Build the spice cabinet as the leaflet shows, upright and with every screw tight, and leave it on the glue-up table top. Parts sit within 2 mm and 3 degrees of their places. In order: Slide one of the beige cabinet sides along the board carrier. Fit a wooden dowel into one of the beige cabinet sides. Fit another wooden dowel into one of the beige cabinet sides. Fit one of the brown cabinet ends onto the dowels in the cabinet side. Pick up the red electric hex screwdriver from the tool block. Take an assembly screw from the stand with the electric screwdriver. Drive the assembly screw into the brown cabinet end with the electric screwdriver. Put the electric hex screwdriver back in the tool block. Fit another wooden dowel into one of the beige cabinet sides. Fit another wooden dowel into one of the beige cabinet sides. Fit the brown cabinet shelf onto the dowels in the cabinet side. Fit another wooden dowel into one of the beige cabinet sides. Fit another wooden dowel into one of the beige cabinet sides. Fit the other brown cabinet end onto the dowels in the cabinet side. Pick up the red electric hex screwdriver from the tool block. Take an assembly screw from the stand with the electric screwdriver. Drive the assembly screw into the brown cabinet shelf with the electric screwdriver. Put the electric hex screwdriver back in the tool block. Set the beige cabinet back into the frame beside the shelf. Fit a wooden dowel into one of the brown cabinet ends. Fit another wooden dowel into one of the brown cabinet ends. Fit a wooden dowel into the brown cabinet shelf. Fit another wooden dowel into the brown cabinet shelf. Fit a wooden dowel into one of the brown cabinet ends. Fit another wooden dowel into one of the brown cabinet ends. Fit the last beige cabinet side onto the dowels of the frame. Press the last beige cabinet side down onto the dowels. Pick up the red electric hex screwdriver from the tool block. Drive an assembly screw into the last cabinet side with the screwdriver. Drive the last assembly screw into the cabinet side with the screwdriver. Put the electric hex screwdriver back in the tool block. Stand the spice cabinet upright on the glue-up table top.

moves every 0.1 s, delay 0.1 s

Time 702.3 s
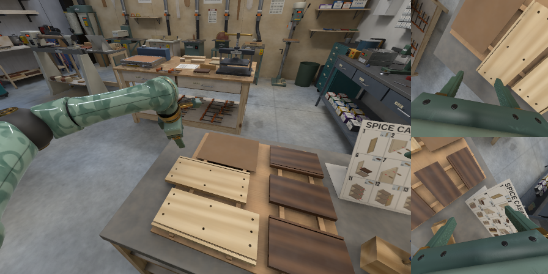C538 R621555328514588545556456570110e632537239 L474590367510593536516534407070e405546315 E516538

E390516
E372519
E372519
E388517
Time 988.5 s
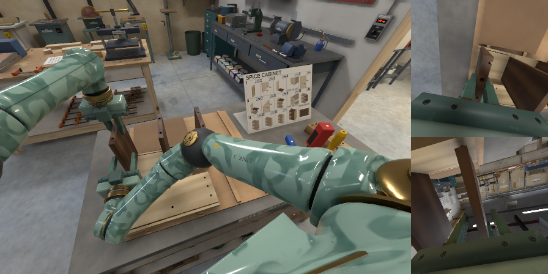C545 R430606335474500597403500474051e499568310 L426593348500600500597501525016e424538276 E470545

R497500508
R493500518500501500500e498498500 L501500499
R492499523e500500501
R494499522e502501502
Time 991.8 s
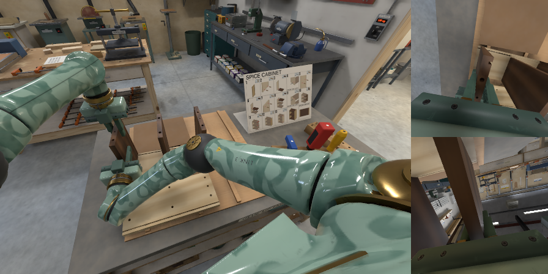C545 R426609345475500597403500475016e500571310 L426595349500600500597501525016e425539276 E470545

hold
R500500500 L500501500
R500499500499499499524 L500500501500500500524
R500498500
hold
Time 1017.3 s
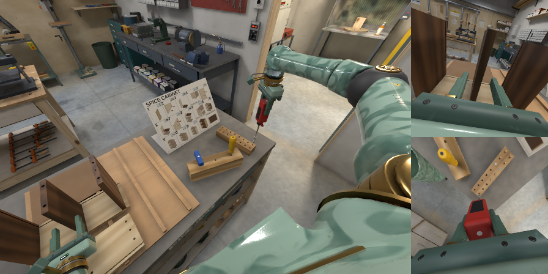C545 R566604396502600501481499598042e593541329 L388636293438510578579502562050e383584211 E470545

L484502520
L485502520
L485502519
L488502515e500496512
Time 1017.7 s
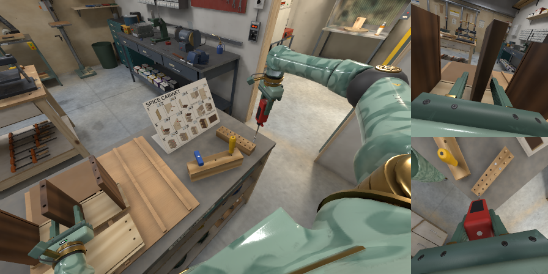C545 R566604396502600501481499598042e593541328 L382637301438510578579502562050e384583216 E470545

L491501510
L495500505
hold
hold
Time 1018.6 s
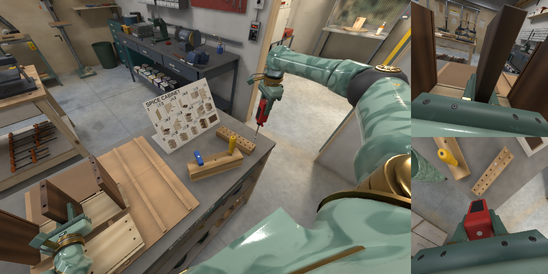C545 R565604396502600501481499598042e593541329 L379638305438510578578502562016e384582219 E470545

hold
L500493500
L501486500499500501500
L504471502495500507500
L508459505491500515500e490483503
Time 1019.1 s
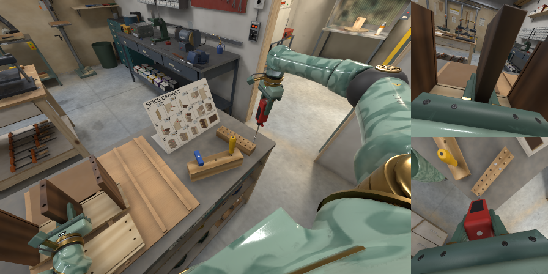C545 R566604396502600501481499598042e593541328 L380636304438513577578504562016e382580217 E470545

L512452508488501519500e492482509
L513454509486501521500e495485511
L512461510485501522500e498489513
L513467510485501523500e501493517
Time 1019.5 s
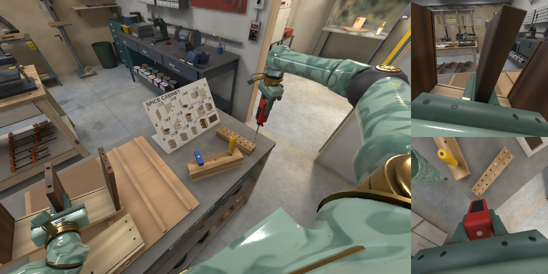C545 R566604396502600501481499598042e593541328 L384621307435514575574533558016e380574220 E470545

L513473509485501523500e503495518
L514479509485501522500e506497519
L514485509484500523500e508499521
L514490509484500523500e509501521
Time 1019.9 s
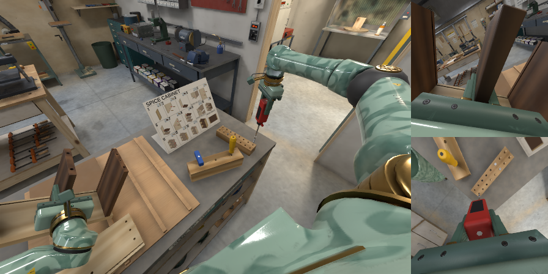C545 R566604396502600501481499598042e593541328 L390611311431511571556572542016e382572229 E470545

L514494509483501522500e510502520
L514496509483501522500e511502520
L513498508484501522500e513503520
L514500508483501522500e514503520
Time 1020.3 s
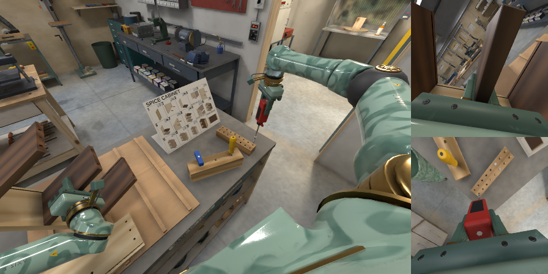C545 R566604396502600501481499598042e593541328 L396610315428508569529594520016e386573238 E470545

L514500508483501522500e514502520
L514500508483500523500e515502520
L514500508483500522500e515502519
L514500508482501522500e515501518
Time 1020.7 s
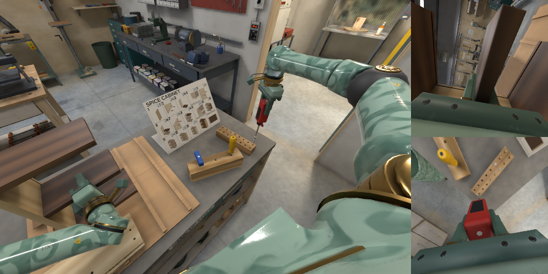C545 R566604396502600501481499598042e593541328 L401612319426502567498600495016e393574246 E470545

L514500508482501522500e515500518
L514499508483501523500e516500517
L515500508483501523500e516500517
L515501508483501522500e516499517
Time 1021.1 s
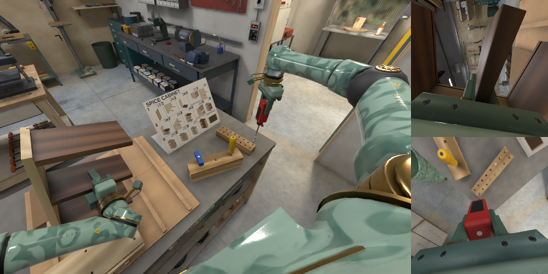C545 R566604396502600501481499598042e593541328 L407613323427498568468589469016e399574253 E470545

L514503508483501521500e517499516
L514504508483501522500e518500515
L514507508483501522500e519505512
L514511508483500522500e519511507
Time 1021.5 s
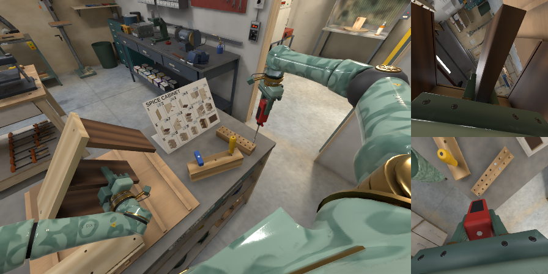C545 R566604396502600501481499598042e593541328 L413616327429493570443564448016e406574259 E470545

L514517508483500522500e521516504
L515521507483501521500e523518503
L515526507483501521500e526521501
L514528507484500520500e530522500
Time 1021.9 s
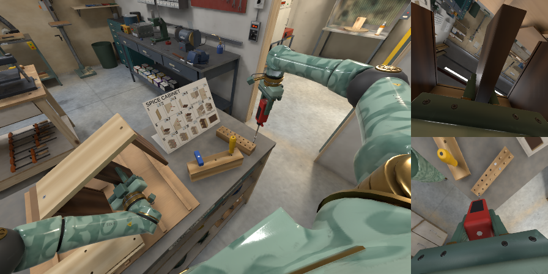C545 R566604396502600501481499598042e593541328 L419625332432491573428527436016e416581260 E470545

L512526505487500516500e527520498
L509518503491501511500e519515498
L504509500496500506500e510509497
hold
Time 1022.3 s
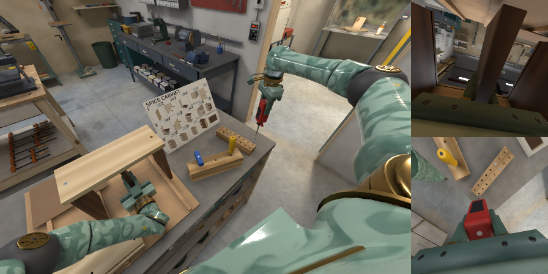C545 R566604396502600501481499598042e593541328 L423635334435490575425498434016e425587260 E470545

hold
L500497499501501500500
hold
L500496499
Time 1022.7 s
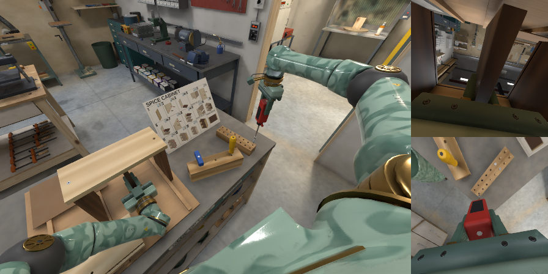C545 R566604396502600501481499598042e593541328 L423636334435491575425498434016e424587260 E470545

hold
hold
hold
hold
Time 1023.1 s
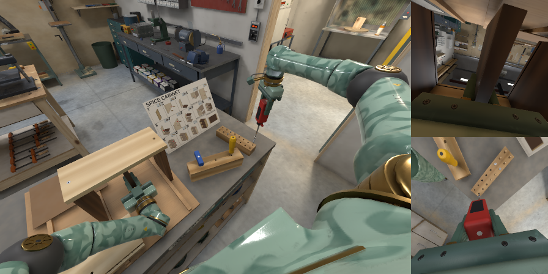C545 R566604396502600501481499598042e593541328 L423636334435491575425498434016e424587260 E470545

hold
hold
hold
R501497498
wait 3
L500498498
L500500498502500501500
L499501498
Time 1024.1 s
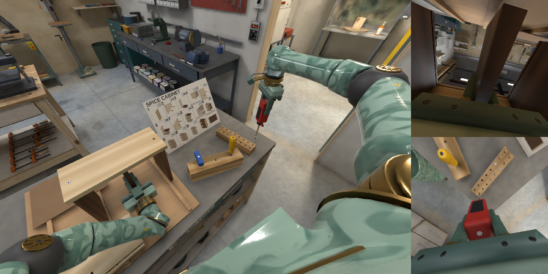C545 R566604396502600501481499598042e593541328 L423636334435490575425498434016e425587259 E470545

L499501498502499502500e505509494
L499502497e505511494
L499502497502500501500e505509496
L499502498502500501500e505507496
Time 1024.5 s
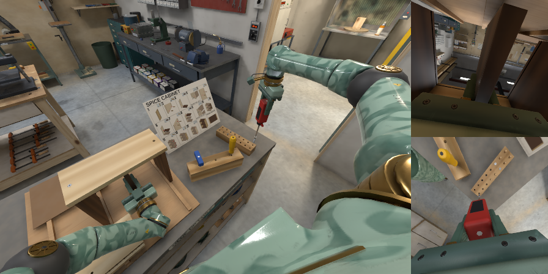C545 R566604396502600501481499598042e593541328 L423638334434489574425498434016e426590258 E470545

L499502498e505507497
L500502498e506507497
L501502498e506507497
L501502499e506506498
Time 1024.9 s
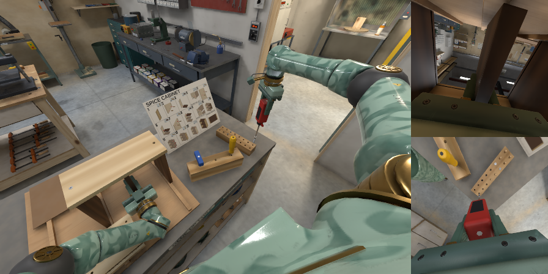C545 R566604396502600501481499598042e593541328 L422641334434488574425498433016e429593256 E470545

L500496499500500500500
L500496498
hold
hold
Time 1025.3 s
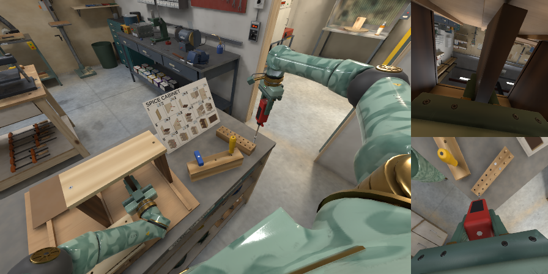C545 R566604396502600501481499598042e593541328 L422640333434489574425499433016e427592255 E470545

hold
L500497499501500501500
hold
L501498499
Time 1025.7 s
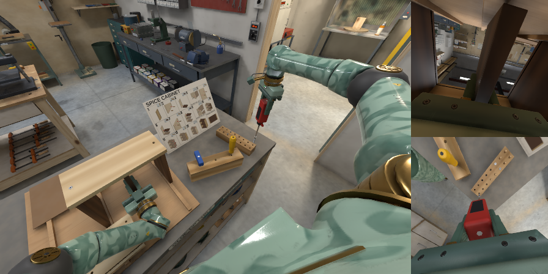C545 R566604396502600501481499598042e593541328 L422640333434488574425499434016e428593255 E470545

L501500499501500501500
hold
L500500499
hold
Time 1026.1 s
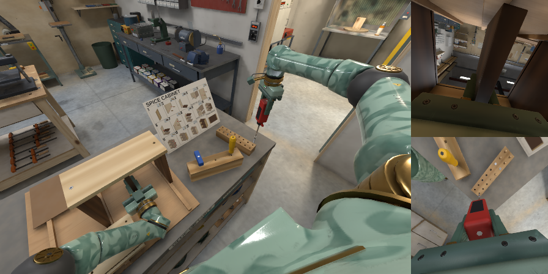C545 R566604396502600501481499598042e593541328 L422641334434488574425498434016e428593256 E470545

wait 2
R491492498
R479485498
R466478497
R458473496501500501500
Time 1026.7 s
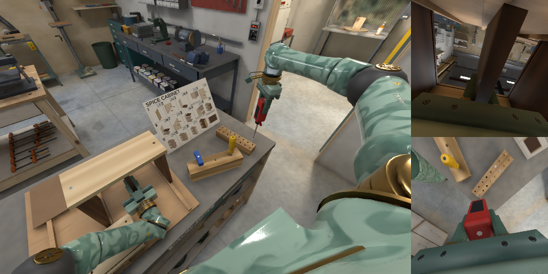C545 R560600396502600501481499598042e590540330 L422641334434487574425498434016e428593256 E470545

R455471496
R454471496
R453471496
R453471496501500501500
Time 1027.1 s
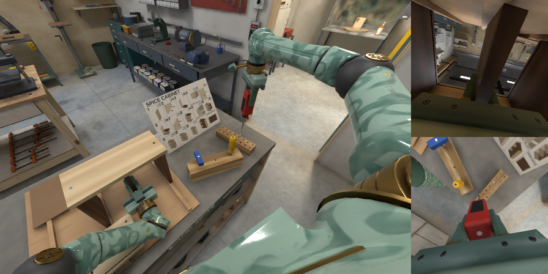C545 R541588394502600502481498598042e581535334 L422640334434487574425498434016e428593256 E470545

R455471495e473483508
R455472495e471483506 L500500499500500500500
R454472494e468483505
R453473491501500500500
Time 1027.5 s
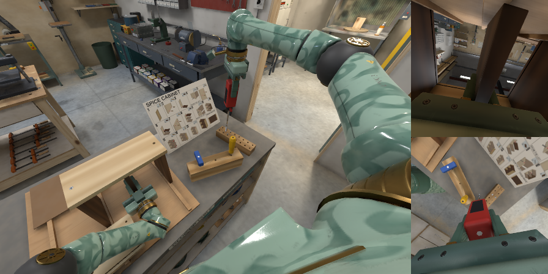C545 R521577393501600503481497598042e568529338 L422641334434487574425499434016e429593255 E470545

R454474489
R453476486501499501500
R453478483
R454480480
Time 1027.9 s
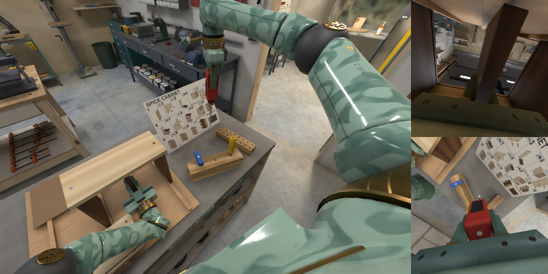C545 R501567388501600504481496598042e555523338 L422641334434486574425499434016e429594255 E470545

R455482477499500500500
R455484474
R456486472
R457487470
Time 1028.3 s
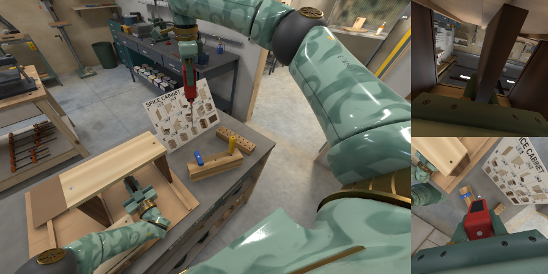C545 R485561379501600504481497598042e544519337 L422641334434486574425499434016e429594255 E470545

R457489468499500500500
R457489468
R458490468499500500500
R460490469
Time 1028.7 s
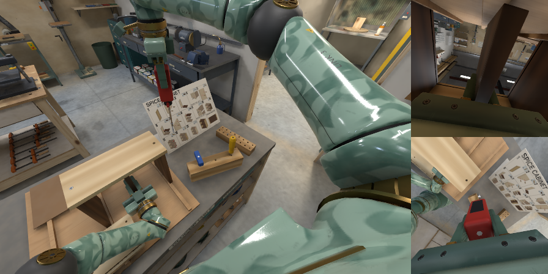C545 R464556364501600503481498598042e526514332 L422641334434486574425499434016e429594255 E470545

R468491475499500500500
R477493482
R488496491
hold
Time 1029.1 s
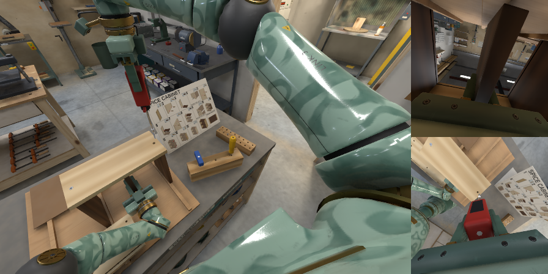C545 R452554356502600501481499598042e517513327 L422641334434486574425499434016e430594256 E470545

hold
R501499499
hold
hold
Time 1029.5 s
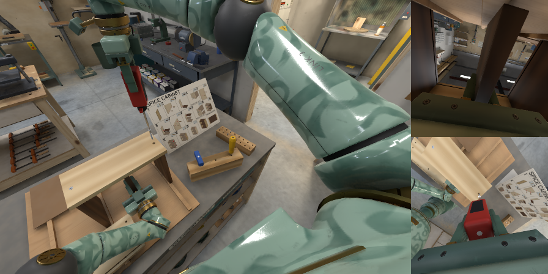C545 R451554355501600501481499598042e516513327 L422641334434486574425499433016e429594255 E470545

hold
hold
R501499501
hold
R500499501
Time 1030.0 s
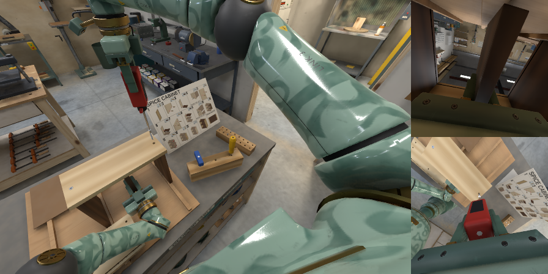C545 R451554355501600501481499598042e516513327 L422641334434486574425498433016e429594255 E470545

hold
hold
hold
hold
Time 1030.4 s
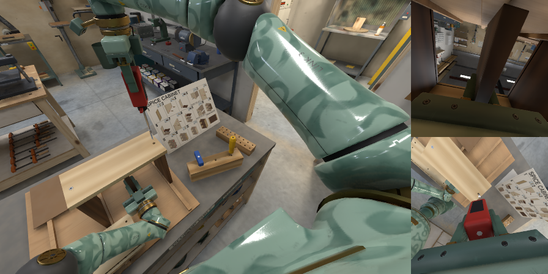C545 R451554355501600501481499598042e516513327 L422641334434486574425499433016e429594255 E470545

hold
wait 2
R500501498
R500504497e501499501
R500507497500499499500e501500500
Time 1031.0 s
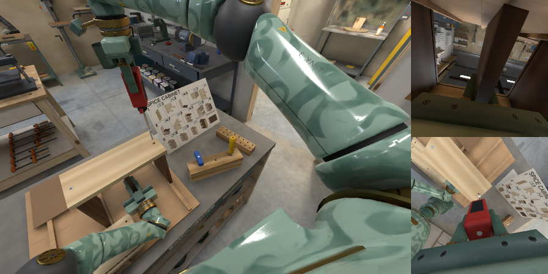C545 R451555355501600501481499598042e516513327 L422641334434486574425498433016e429594255 E470545

R501507498
R500507498
R500507500
R501505500
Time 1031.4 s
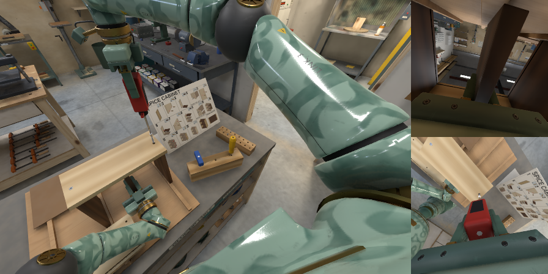C545 R450558354502600501480499598042e517514327 L422641333434486574425498433016e429594255 E470545

R501504499
hold
hold
hold
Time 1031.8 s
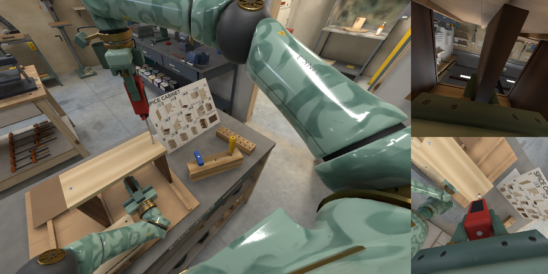C545 R451560354502600501480499598042e517515328 L422641333434486574425498433016e429594255 E470545

R500500500
R500503500
R500505500
R501505500
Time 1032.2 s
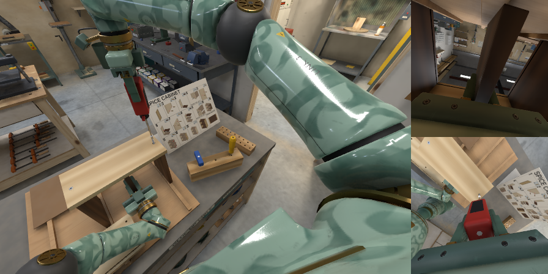C545 R451561354502600501480499598042e517516328 L422641333434486574425498433016e429594255 E470545

R501505500
R501506500
R500506499
R500508499
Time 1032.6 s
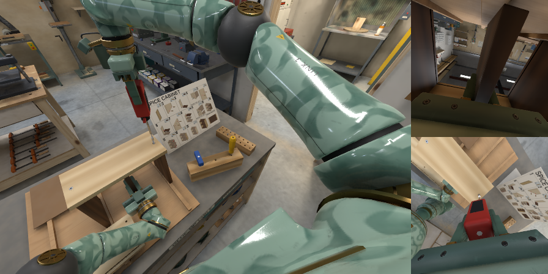C545 R451563354502600502480499598042e518517329 L422641334434486574425498433016e429594256 E470545

R501508500
hold
R501509501
hold
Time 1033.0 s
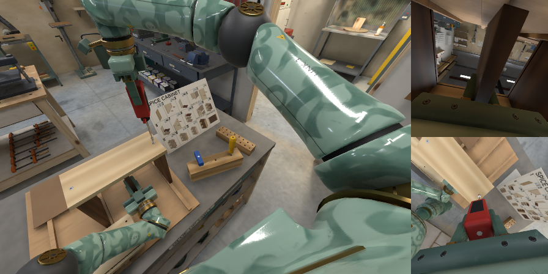C545 R451563354501600502479499598042e518517329 L422641334434486574425499433016e430594256 E470545

hold
hold
hold
R501508501
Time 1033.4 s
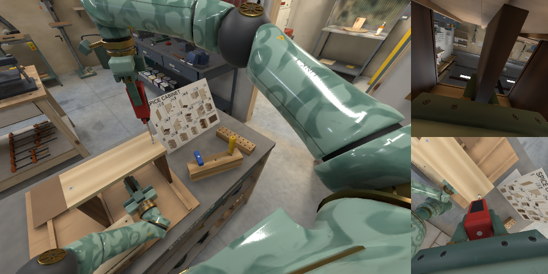C545 R451564354502600502479499598042e518518329 L422641334434486574425499433016e429594256 E470545

hold
R501508501
hold
R501507501
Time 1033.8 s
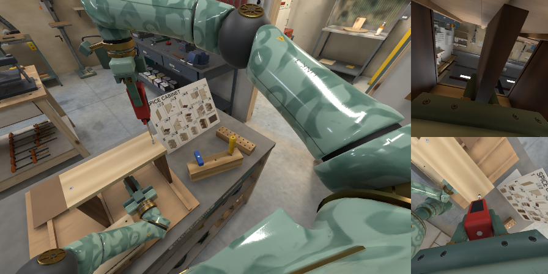C545 R451564354502600501478499598042e518518330 L422641334434486574425499433016e429594256 E470545

R501507501
R501508501
hold
R501507501
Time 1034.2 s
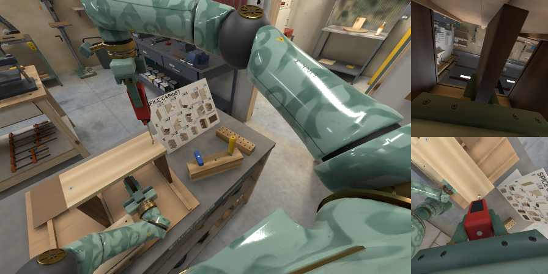C545 R451565354501600501478499598042e518518330 L422641334434486574425499433016e429594256 E470545

R501507501
R501508501
hold
hold
